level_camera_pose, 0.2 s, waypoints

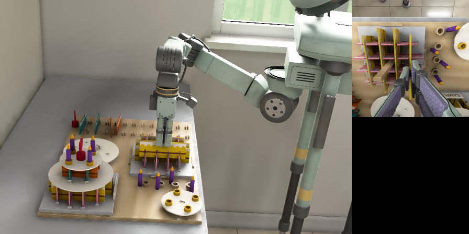R 12 653 1220, 0 100 0, 2 0 -100, 2. Camera 1570, 3 43 90, 100 -7 0
R503663555500600500502500400002

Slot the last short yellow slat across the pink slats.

R503666555500600500501500400000
